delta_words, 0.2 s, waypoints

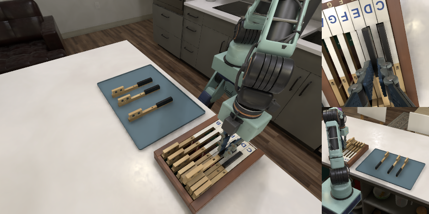R 197 462 264, 0 100 0, 55 0 -83, 10. Base. Camera 562, 0 72 69, 100 1 0

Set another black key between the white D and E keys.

R down 12 tipaway 0 close 10 B500500500
